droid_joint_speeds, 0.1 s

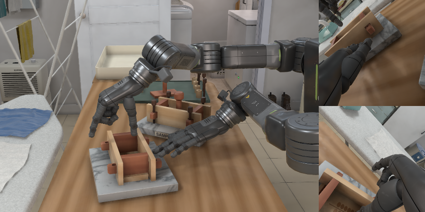R joints 97 9 -73 62 49 -75 49, 702 -18 120, 12 0 -99, 99 5 12, 62, tips 15 -5 125, 19 100 125, 6 44 86, -10 40 66, -22 39 59. L joints 92 15 -94 112 33 -94 97, 496 -29 8, 22 0 -97, -97 0 -22, 29, tips 55 -104 74, 26 -141 101, 4 -155 100, -17 -145 97, -40 -123 85. Torso joints 203. Base. Camera 806 837 506, -23 -91 -35, -97 25 0

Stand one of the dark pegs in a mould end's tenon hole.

[0.00, 0.00, 0.00, 0.00, 0.00, 0.00, 0.00, 0.26, 0.000, 0.000, 0.000, 0.000, 0.000, 0.000, -0.003, 0.004, -0.011, 0.000, 0.000, 0.000, 0.000, 0.000, 0.000, 0.00, 0.00, 0.00, 0.00, 0.00, 0.00, 0.00, 0.69, 0.000, 0.000, 0.000, 0.000, 0.000, 0.000, 0.000, 0.000, 0.000, 0.000, 0.000, 0.000, 0.000, 0.000, 0.000, 0.000, 0.000, 0.000, 0.00]
